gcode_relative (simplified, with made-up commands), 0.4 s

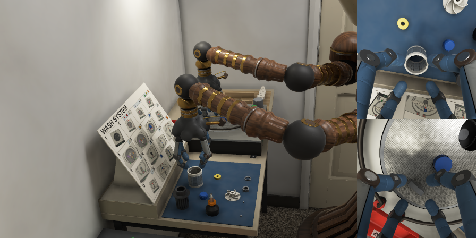R 705 -53 968, -1 -1 -100, 10 100 -1, 55, tips 0 -37 179, 37 0 179, 0 37 179, -37 0 179. L 716 354 966, 0 0 -100, -78 63 0, 59, tips 0 39 179, 40 0 179, 0 -39 179, -39 0 179. Camera 507 1494 1679, 19 -88 -43, -98 -17 -10

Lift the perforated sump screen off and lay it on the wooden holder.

T1 G91 G1 X0.9 Y0.7 Z-1.7 A0.1 B-0.1 C-0.1 S54.9
T2 G91 G1 X0.0 Y0.0 Z0.0 A0.0 B0.0 C0.0 S59.0
